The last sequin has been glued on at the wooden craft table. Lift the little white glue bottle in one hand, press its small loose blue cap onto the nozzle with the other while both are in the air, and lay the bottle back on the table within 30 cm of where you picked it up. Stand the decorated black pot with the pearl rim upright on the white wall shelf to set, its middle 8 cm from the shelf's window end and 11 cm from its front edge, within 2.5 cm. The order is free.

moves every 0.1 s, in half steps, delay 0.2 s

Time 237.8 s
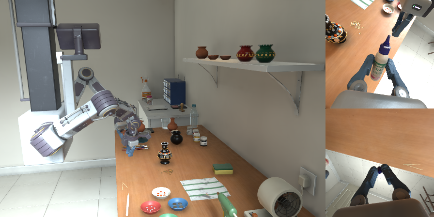C512 R458625565481594529550534421008e445549497 L451617594538571440416500446023e388535639

R512410552539500525500
R491438562536500523500
R474464567529500518500
R469490558518500513500
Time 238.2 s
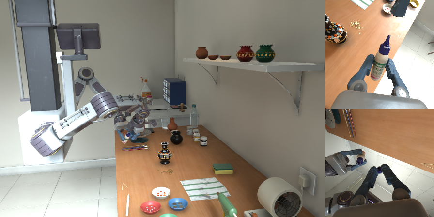C512 R462606573468581549544558432008e446550493 L451617594538571440416500446023e388535639

R477506540
R488510521
hold
hold
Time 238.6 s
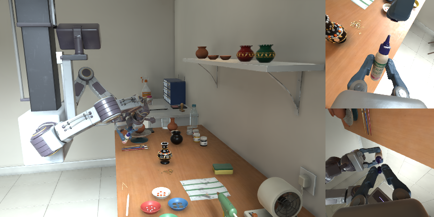C512 R458602583462571559538570440008e448555495 L451617594538571440416500446023e388535639

hold
hold
R497502501 L500500500500500500490
R496506505 L500500500500500500490
R494510508 L500500500500500500490
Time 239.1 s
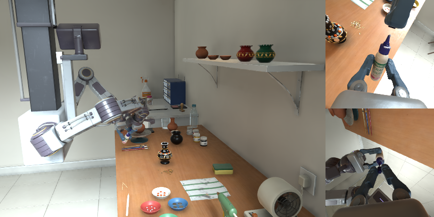C512 R457603584462571559538570440008e449555496 L451617594538571440416500446023e388535639

R492514512
R492516514
R492516514
R492516514
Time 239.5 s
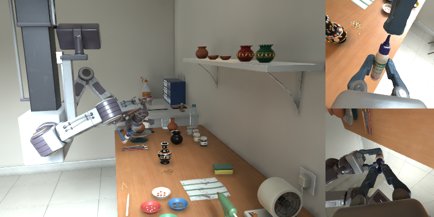C512 R456604586462571559538570440008e449556497 L451617594538571440416500446023e388535639

R492514512e506516507
R493514510e506514507
R493512510
R493514510
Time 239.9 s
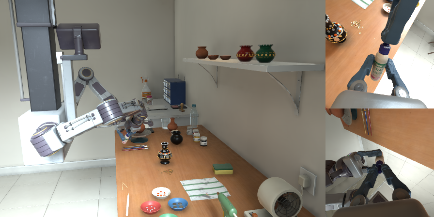C512 R455607588462571559538570440008e449558499 L451617594538571440416500446022e388535639

R493512510
hold
R492510507
hold
